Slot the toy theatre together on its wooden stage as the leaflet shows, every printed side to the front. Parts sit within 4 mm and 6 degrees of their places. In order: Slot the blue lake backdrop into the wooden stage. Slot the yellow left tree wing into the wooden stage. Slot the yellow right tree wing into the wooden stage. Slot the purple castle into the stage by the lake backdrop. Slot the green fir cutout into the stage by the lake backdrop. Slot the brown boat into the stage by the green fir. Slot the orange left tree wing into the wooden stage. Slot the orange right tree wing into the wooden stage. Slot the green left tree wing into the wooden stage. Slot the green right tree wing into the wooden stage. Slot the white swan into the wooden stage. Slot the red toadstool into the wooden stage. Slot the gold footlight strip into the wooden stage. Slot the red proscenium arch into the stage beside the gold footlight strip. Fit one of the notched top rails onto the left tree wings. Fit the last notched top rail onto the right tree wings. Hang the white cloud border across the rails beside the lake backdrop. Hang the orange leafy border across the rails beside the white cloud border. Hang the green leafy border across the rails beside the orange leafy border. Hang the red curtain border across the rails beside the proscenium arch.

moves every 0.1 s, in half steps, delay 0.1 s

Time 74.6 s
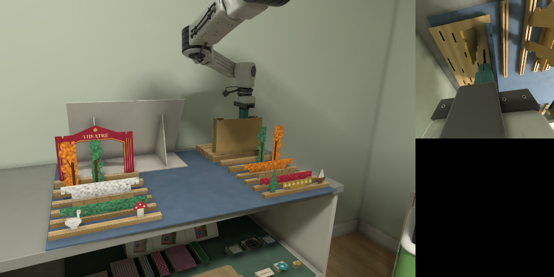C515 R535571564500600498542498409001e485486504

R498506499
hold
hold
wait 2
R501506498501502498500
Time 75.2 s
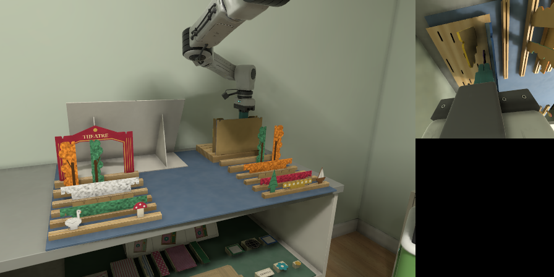C515 R535572564500600498542498409001e485488504

R499512497
R499512497
R500510500
R500514500
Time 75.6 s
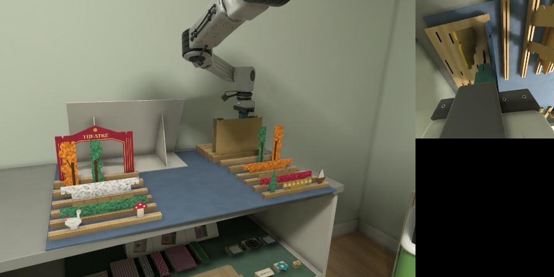C515 R535574563501600498541498409001e485489503

R500520500
R500522500
R500522500
hold
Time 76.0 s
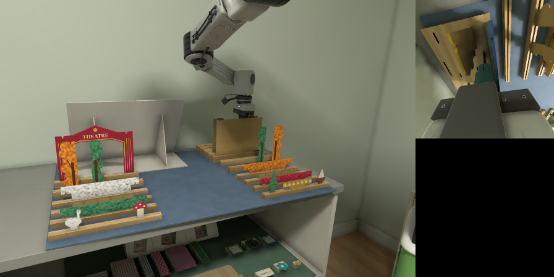C515 R535578563501600498541498409001e487491503

R500504500
hold
hold
R500500500500500500510
R500500500500500500507
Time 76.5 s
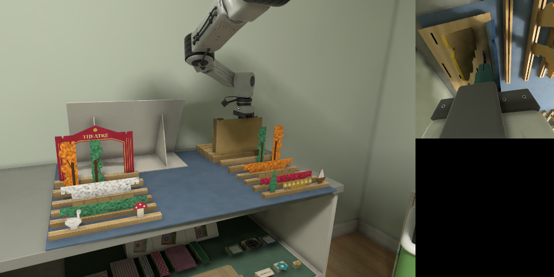C515 R535580563501600498541498409001e487492503

hold
hold
hold
hold
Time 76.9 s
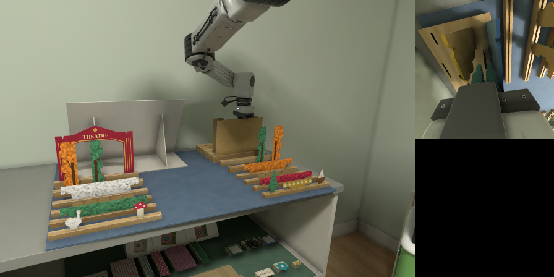C515 R535580564501600498541498409008e487492503

hold
hold
R500476500
R499450502
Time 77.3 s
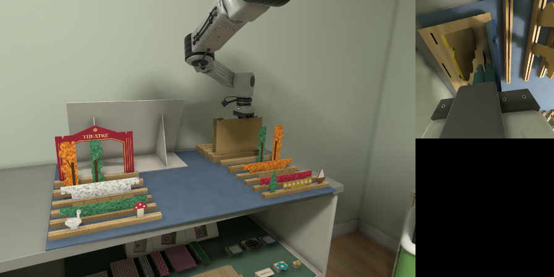C515 R535580563501600498541498409006e487492503

R498418504e475454507
R500396500e472440509
R501392492500508500500e471440507
R504406476498518499500e467450496
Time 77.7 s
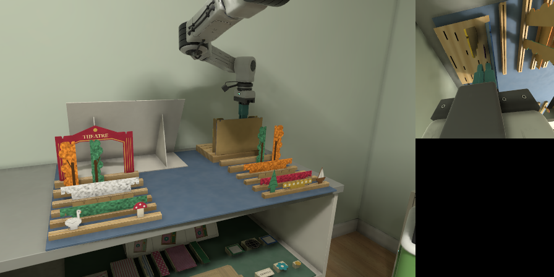C515 R535561564501600499541499409006e483484504

R508428447498538499500
R511448422499558502500
R514472405499570502500
R515492402500574500500e462484477
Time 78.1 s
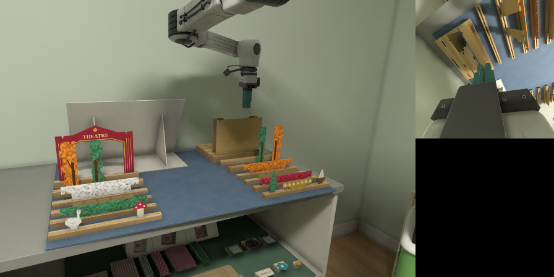C515 R537547551500600499510499400006e474475502

R514506399500574500500
R514512399498574499500
R516516400498574499500
R516520400500574500500e486500487
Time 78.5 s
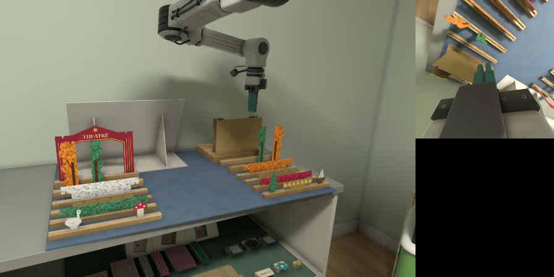C515 R540548530500600499457499410006e467473497

R514522399500574500500e491498491
R513524401498572499500e495496496
R515526402498572499500
R515526402500574500500
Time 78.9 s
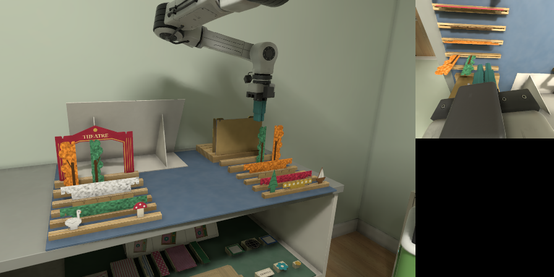C515 R543554506499600500413499451006e465473495

R516526400500574500500
R516526400498572499500
R515526402498572499500
R514526404500572500500
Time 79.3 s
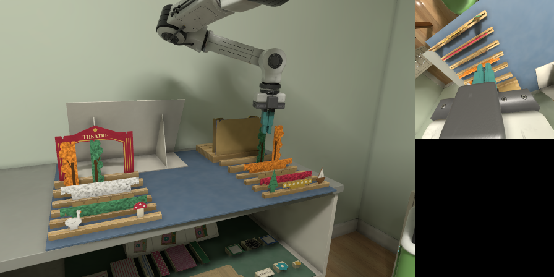C515 R546559488500600500400500496006e467474497

R514524405500570500500
R513522412498564499500
R510518434498548499500
R507512459500530500500
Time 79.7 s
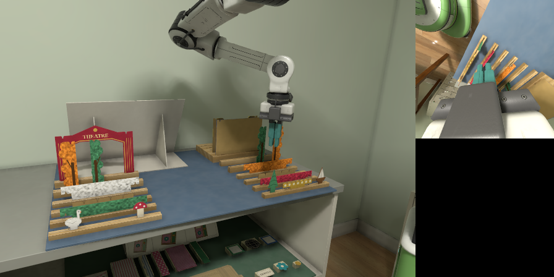C515 R549564469500600500410500544006e477478503

R504508482500514500500
R501504494
R501502498
hold
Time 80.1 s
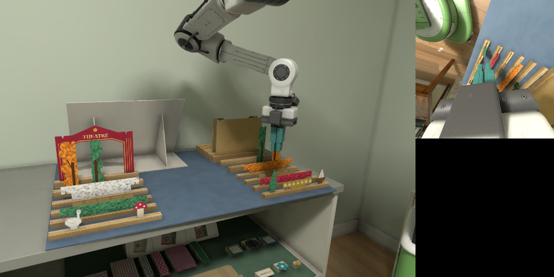C515 R549566465500600500415500552006e481480504

hold
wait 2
R500506500500510500506
R500514500500522500500
R500526500500534500500
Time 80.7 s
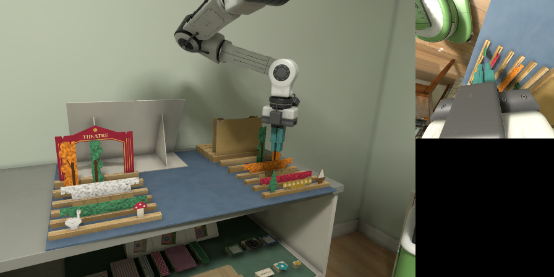C515 R549567465500600500416500554006e482480505

R500532500500542500500
R500536500500548500500
R502536501500550500500
R502534501500546500500
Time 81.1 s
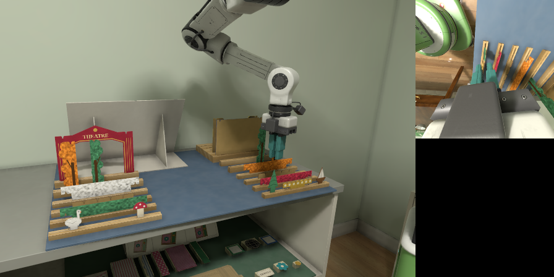C515 R549573465500600500436500576012e488478509

R500530500500540500500
R500532500500524500500
R500532500
R501522498
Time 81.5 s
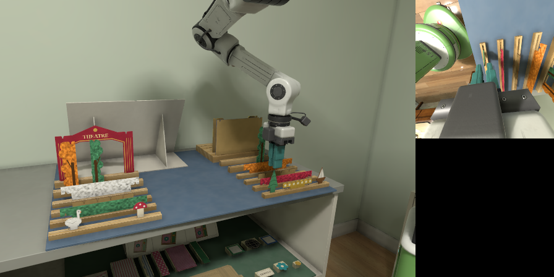C515 R549580465500600500459500591012e496478512

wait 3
R500498500500500500488
hold
hold
R500500500
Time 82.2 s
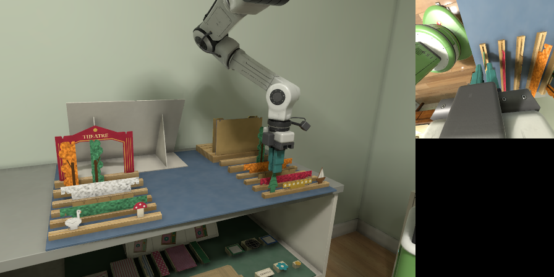C515 R550583465500600500459500591012e496480511

hold
hold
hold
hold
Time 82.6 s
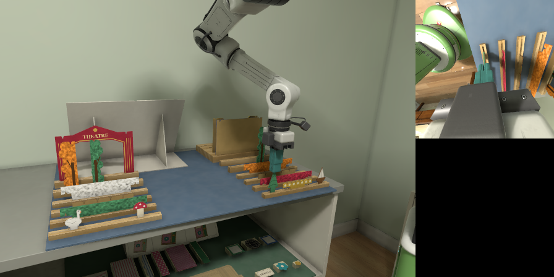C515 R550583465500600500459500591001e496480511

R500480500
R499460502500498500500
R496450514500486500500
R491450529500472500500
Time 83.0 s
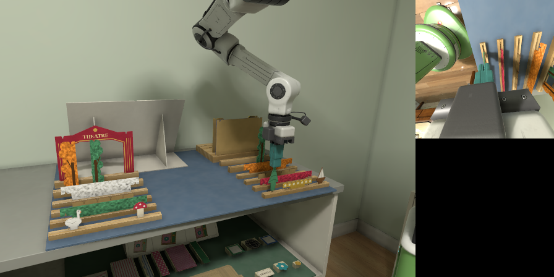C515 R549578465500600500458500591001e496477512

R484446550500452500500
R481442564500438500500
R477444571500430500500
R478446574500428500500
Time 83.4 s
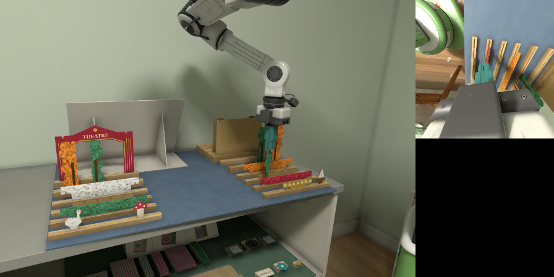C515 R546566477500600500428500569001e484466509

R477448575500428500500
R476450575500428500500
R476454573500428500500
R478454574501428503500
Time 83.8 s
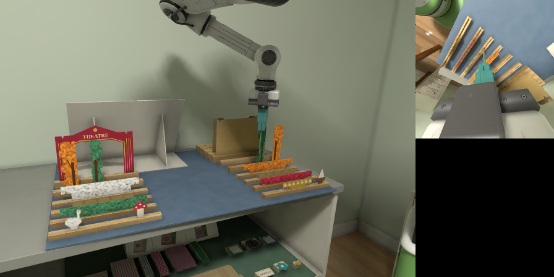C515 R541555492500600500403500522001e470457501

R478454574501428503500
R476452573500428500500
R476454573500430500500e480478480
R478456574500430500500e491472490
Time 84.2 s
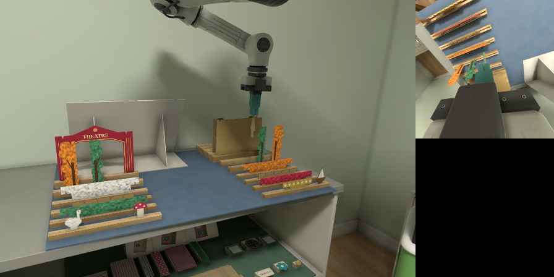C515 R536545508499600500405499470001e463453495

R478456574502428501500
R476458573502428501500
R477464571500428500500
R478464574500430500500e504486502
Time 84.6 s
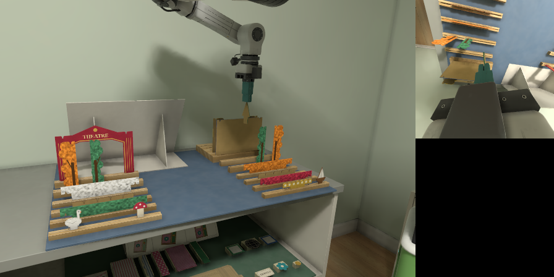C515 R531536523499600499433499426001e461448493

R478468574500430500500e508482506
R478474574499428502500
R476482573499428502500
R479490572500430500500
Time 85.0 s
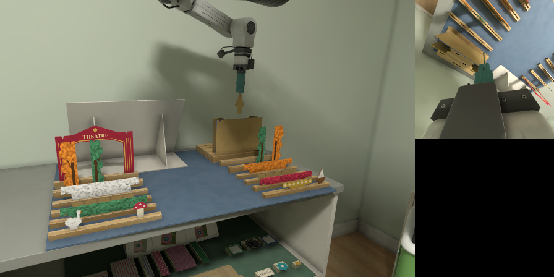C515 R526530539499600498480498402001e462446494

R479506572500430500500e517510516
R480526570500432500500e522520521
R484558556502446501500e522536521
R487586538502462501500e522554521
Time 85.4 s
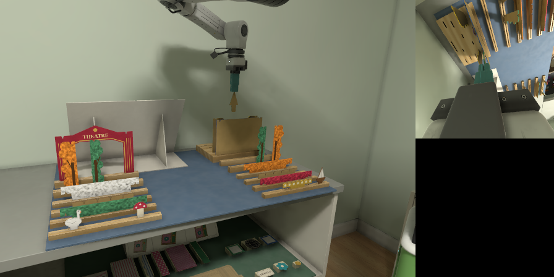C515 R522533554501600497530497405001e466449498

R494608519502480501500e519570515
R498620505e519576511
R501622498e521578507
R502614496e522570505
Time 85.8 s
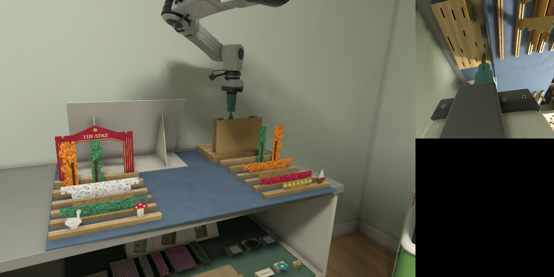C515 R521556558501600498543498410001e471462501

R502588495
R502556496
R503530497
R501516498
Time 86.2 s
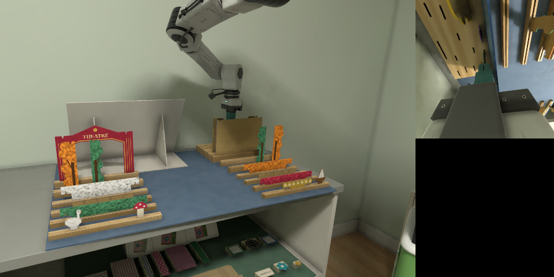C515 R521573557501600498542498409001e475475502

hold
hold
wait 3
R503506499
R503514499
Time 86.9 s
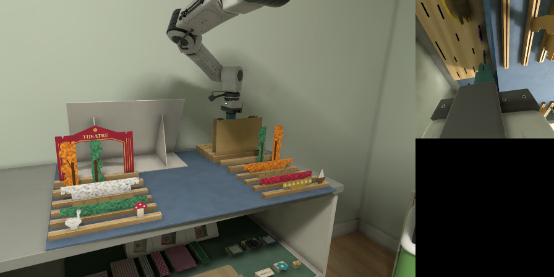C515 R521574557501600498542498409001e475476502

R501520498
R500520500
R500520500
R500518500
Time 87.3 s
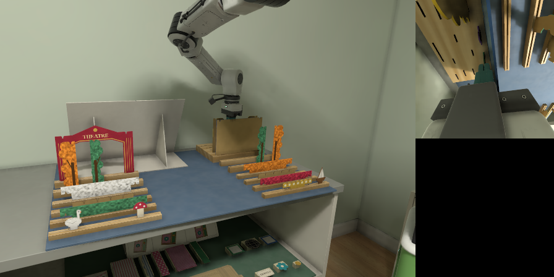C515 R521578557501600498542498409001e476479502

hold
R500504500
R500500500
hold
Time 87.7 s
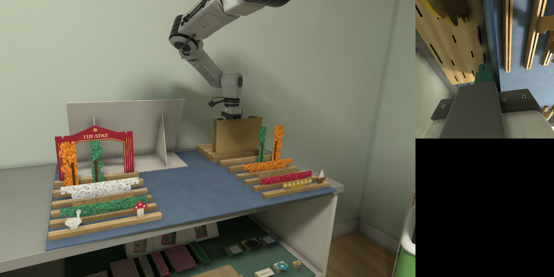C515 R521580557501600498542498409001e477480502

hold
R500498500498500499510
R500498500498500499507
hold
hold
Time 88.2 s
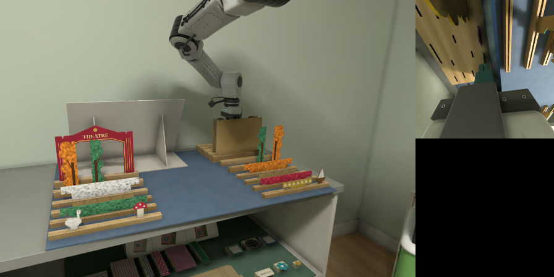C515 R521580557501600497542497409009e477481502

hold
hold
R500500500
hold
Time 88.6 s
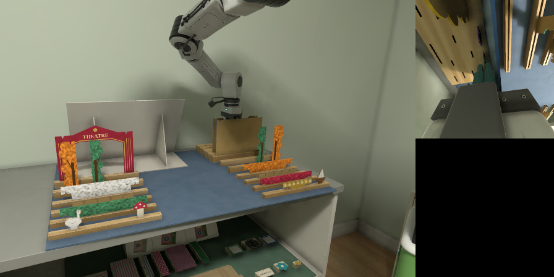C515 R521580557501600497542497409006e477481502

hold
hold
hold
R500476500e496478505
R499450502
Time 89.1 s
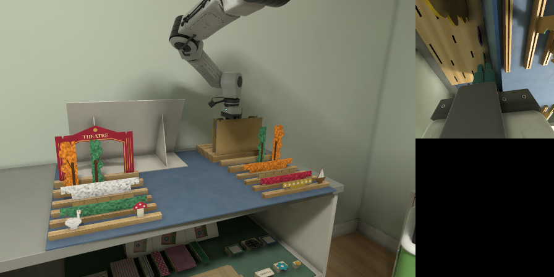C515 R521580557501600497542497409006e477481502

R498416504
R500398500e475434498
R504400495500506500500e477432497
R513420486500514500500e486446498
